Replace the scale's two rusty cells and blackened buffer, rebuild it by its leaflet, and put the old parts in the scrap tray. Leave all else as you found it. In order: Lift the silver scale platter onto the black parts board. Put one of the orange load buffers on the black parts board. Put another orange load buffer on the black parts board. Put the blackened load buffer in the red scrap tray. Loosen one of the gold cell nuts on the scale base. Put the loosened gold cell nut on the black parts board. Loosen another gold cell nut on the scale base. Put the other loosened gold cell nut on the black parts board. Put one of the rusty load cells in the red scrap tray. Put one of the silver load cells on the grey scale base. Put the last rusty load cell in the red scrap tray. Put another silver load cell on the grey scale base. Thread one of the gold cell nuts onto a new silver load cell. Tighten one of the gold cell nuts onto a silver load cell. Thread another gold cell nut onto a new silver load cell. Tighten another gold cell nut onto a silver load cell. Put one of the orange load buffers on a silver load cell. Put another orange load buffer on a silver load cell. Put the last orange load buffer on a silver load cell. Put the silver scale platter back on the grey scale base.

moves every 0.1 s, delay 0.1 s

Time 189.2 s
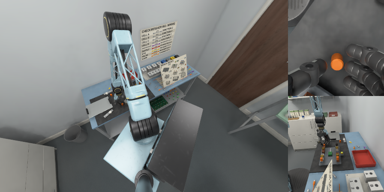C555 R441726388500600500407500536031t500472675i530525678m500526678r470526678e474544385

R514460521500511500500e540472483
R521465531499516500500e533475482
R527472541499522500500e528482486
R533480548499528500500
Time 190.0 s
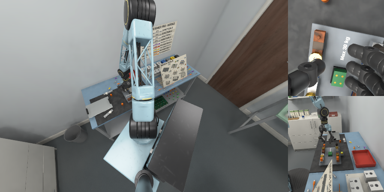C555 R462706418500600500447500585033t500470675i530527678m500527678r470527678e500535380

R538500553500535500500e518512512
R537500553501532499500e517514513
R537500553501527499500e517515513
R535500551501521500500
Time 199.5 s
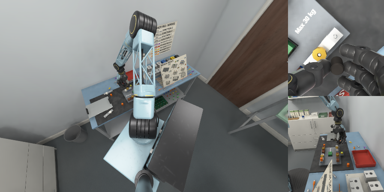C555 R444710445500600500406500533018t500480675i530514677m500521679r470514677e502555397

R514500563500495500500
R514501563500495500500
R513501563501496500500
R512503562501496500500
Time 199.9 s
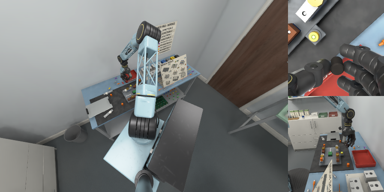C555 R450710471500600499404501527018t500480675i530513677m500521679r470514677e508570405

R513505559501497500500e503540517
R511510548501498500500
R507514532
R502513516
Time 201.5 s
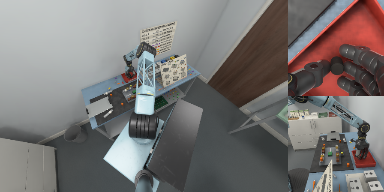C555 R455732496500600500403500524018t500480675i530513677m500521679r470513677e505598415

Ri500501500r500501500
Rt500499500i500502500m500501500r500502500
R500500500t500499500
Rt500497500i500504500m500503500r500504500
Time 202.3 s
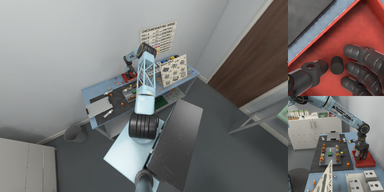C555 R455733497500600500403500524029t500474676i530522677m500526678r470522677e506599415

hold
hold
R500489500t500499500
R500477500t500498500i500502500m500501500r500502500
R501466499500504500500t500495500i500505500m500504500r500505500
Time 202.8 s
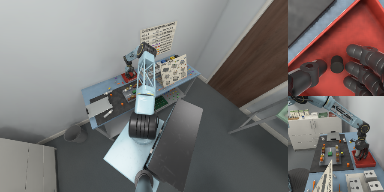C555 R455728497500600501403500524030t500473676i530525678m500526678r470525678e506595414

R501465497499511500500
R503466495500525500500
R504471490500537500500e498468490
R506477488500545500500
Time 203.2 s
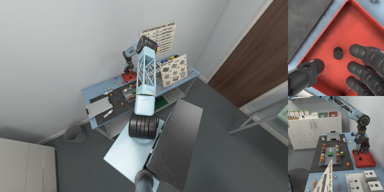C555 R456715494500600501415500553037t500469676i530529678m500529678r470529678e506583411

R507483487499547500500
R506487487499547501500
R506489486499548501500
R507491486500549500500e488478490
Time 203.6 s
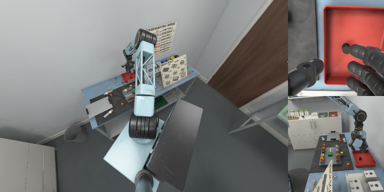C555 R459710489499600500467500594038t500468676i530530678m500529678r470530678e502572406

R507494486500549500500
R506495486500550500500
R507495486499551500500
R507495486499552500500
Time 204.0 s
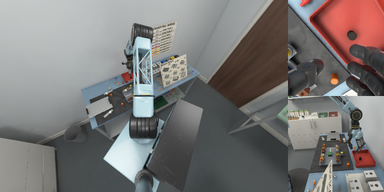C555 R462707483500600500536500593038t500468676i530530678m500529678r470530678e495563402

R507497486500553500500e482485490
R508498486500553500500
R507499485500554500500
R507499485500554500500
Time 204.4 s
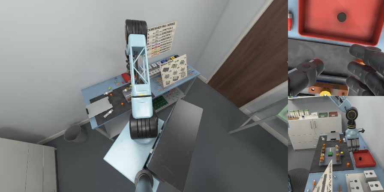C555 R465706478499600500590500543038t500468676i530530678m500529678r470530678e487557397

R507499485500555500500
R508499485499555500500e477490489
R508499484499556499500e478492490
R508500483499557499500
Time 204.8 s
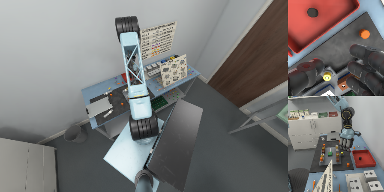C555 R468706471499600500594501466038t500468676i530530678m500529678r470530678e478553393

R509499482500558499500
R510500480500558500500
R511500479500558500500
R513500476500556500500e479493487
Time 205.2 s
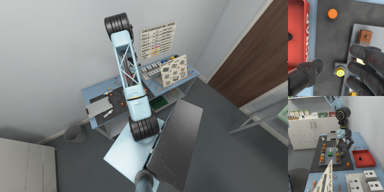C555 R472706464499600500539501408038t500468676i530530678m500529678r470530678e468550388

R513499473500550499500e481492487
R513499473500536499500e483493488
R511500477499521500500e484496490
R507501487499509500500
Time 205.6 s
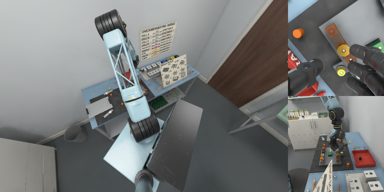C555 R477706454499600501486501401038t500468676i530530678m500529678r470530678e462547383

R503500495
hold
hold
hold
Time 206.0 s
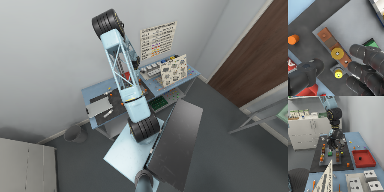C555 R478706452500600500483500401038t500468676i530530678m500529678r470530678e460547382

R499508499e493507503
R499516499e486514505
R499526499e481522509
R499529500e480526510
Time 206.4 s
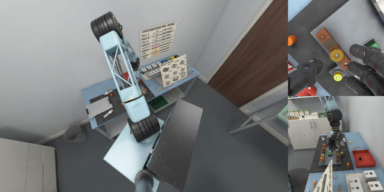C555 R478712452500600500483500401038t500468676i530530678m500529678r470530678e456552384

R500525499e483523509
R500517500e489515505
R501507500
hold
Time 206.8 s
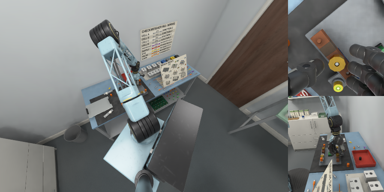C555 R478720452500600500483500401038t500468676i530530678m500529678r470530678e451559387

R500500500
Rt500501500i500498500m500498500r500498500
Rt500505500i500495500m500495500r500495500
R500500500t500508500i500491500m500491500r500491500
Rt500510500i500489500m500489500r500490500
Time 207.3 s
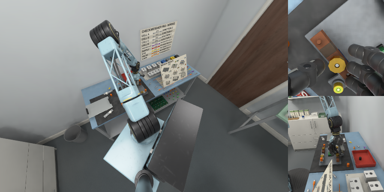C555 R477720452500600500483500401030t500472676i530525678m500526678r470525678e451559387

Rt500500499i500501500m500500499r500501500
Rt500500499i500502499m500499498r500502499
Rt500503498i500502499m500497498r500501499
Rt500505498i500499499
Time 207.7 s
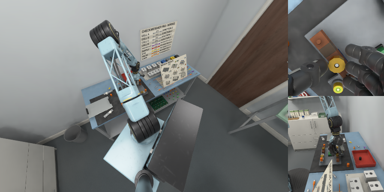C555 R477720452500600500483500401026t500476674i530523677m500525678r470523677e451559387

R500500500t500506498i500497499m500494499r500497499
hold
Ri500497500m500494499r500497500
Rt500503500
Rm500493498
Rt500504500i500499500r500499500
Rt500502500m500493499
Rt500501500i500501500m500494499r500501500
R500501500500496500500
R500501500500488500500
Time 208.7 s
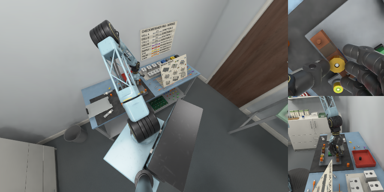C555 R477720452500600500484500401023t500478675i530519677m500525679r470519677e451559387

R500501500500475500500
R500501500500461500500
R499501500500450500500
R499501500500445500500i500499500r500499500
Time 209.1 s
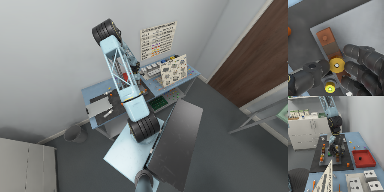C555 R477720452500600500525500403022t500478675i530520677m500524678r470520677e458556389

R499501500500444500500
R500501500500444500500t500503499m500494498e531493507
R500501500500444500500i500499500m500493498r500499500
R500501500500444500500t500504499i500498500r500498500
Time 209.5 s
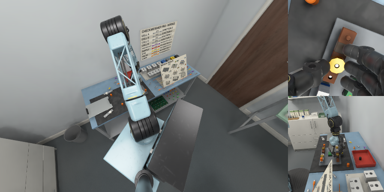C555 R477720452500600500586500450022t500478675i530519677m500524678r470519677e470553391

R500501499500444500500t500505499
R500501499500444500500m500492498e532497506
R500501499499444500500i500499500r500499500
R501501499499444500500
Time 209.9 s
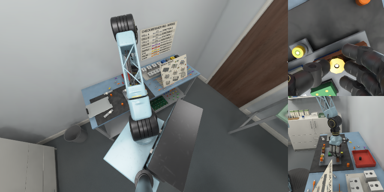C555 R477720452500600501596500526022t500479675i530517677m500524678r470518677e481551393

R500502499499444500500
R501502499500444500500
R501502499500444500500e534503505
R501502499500444500500t500506499i500499500m500491498r500499500
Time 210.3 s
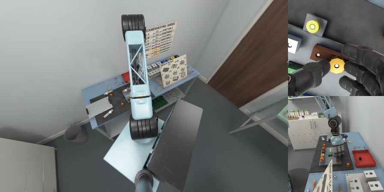C555 R477720451501600500549499587022t500479675i530517677m500523678r470517677e492551394

R502502500499444500500
R501502500499444500500
R501502500499444500500
R502502500500444501500
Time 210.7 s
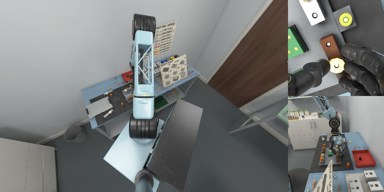C555 R478720451501600500472500596022t500479675i530516677m500523679r470516677e505553396

R501502500500444501500
R501503501500444500500
R501503501500444500500e533514504
R501502501500445500500
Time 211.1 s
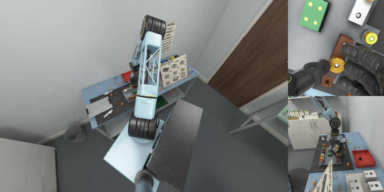C555 R478720452500600500412500547022t500479675i530516677m500523679r470516677e517557397

R501503501500446500500
R500503501500448500500
R500503501500449500500e529517503
R500503501500450500500
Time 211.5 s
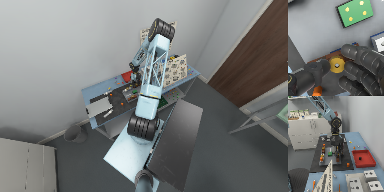C555 R478719452500600501403500474021t500479675i530516677m500524679r470516677e529562398

R500503501499451500500
R500503501500451500500
R499503501500451500500e525519502
R499503500500452500500e528524502
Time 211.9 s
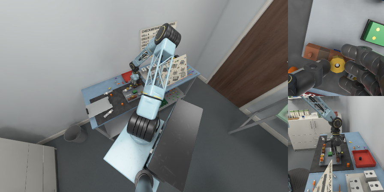C555 R478719452500600500443500418022t500480675i530516677m500525679r470516677e538568398

R499503500500453500500
R499503500500453500500e520519501
R499503500500453500500
R500503500500453500500t500504499m500490497e516517501
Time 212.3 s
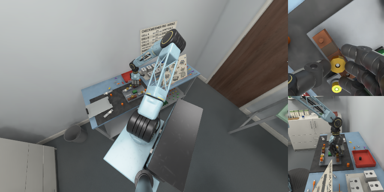C555 R478719453500600500507500400022t500480675i530516677m500525679r470516677e547575398

R500503499500458500500t500502499m500495499
R500503499500466500500t500499500m500499500
R500503499500479500500i500501500m500501500r500501500
R500503499500491500500t500499500
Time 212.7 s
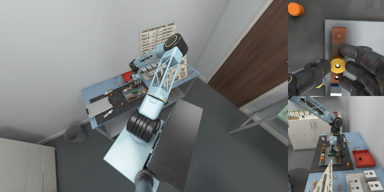C555 R478719453500600500558500418024t500479675i530516677m500526679r470516677e551579398

Rt500499500i500502500m500500499r500502500e502504501
Rt500498500i500503500m500501500r500503500
Rt500494500i500507500m500505499r500507500
Rt500491500i500509501m500505499r500509501
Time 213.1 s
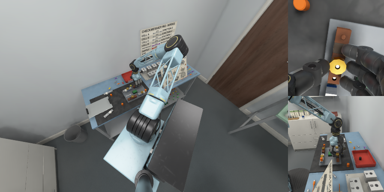C555 R477720452500600500561500421028t500477675i530519677m500528679r470519677e552580398

Rt500492500i500508501m500503499r500508501
Rt500496501i500505501m500499500
R500498500500501500500t500499500m500497500r500503500
R500494500500504500500
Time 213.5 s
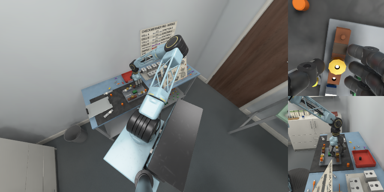C555 R478720452500600500561500421039t500469676i530527678m500531678r470527678e552580398

R500491500500511500500i500501500r500501500
R500491500500524500500
R500494500500536500500e490487498
R500497500500543500500e488487499
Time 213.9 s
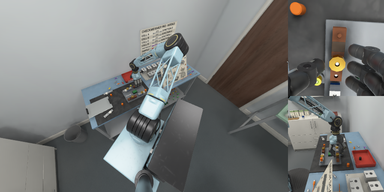C555 R477717452500600500541501409036t500469676i530528678m500529678r470528678e549575397

R501499499499546500500
R501499500500546500500
R500500500500546500500e484486500
R501500500500546500500
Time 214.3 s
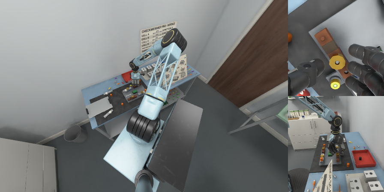C555 R478717452500600501470500405036t500469676i530528678m500529678r470528678e543569397

R501500499499547500500
R500499499500548500500e481486499
R500499499500548500500
R501500499500549500500
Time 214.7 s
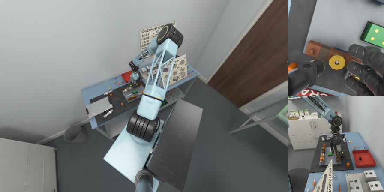C555 R478717452500600500422500438036t500469676i530528678m500529678r470528678e535564397

R500500500500550500500
R499500499500551500500e475486498
R500499499500551500500
R501500498499552500500
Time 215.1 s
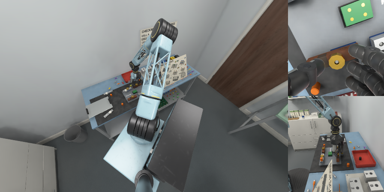C555 R478717452500600501400500504036t500469676i530528678m500529678r470528678e525558396

R499499499500552500500
R499500499500552500500e473490498
R499499499500553500500
R500500499500555500500
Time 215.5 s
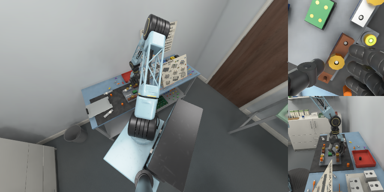C555 R478717451500600500429500570036t500469676i530528678m500529678r470528678e514553395

R499500499500556500500
R499499500500557500500e471494497
R499500500500558500500
R499500500500559500500
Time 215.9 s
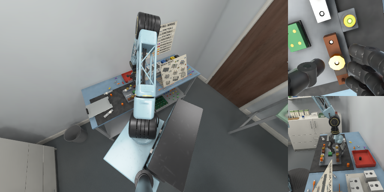C555 R478717451500600500501500600036t500469676i530528678m500529678r470528678e501550394

R498500500500559500500
R499499500500560500500e470497496
R500500501500560500500
R500500501500560500500
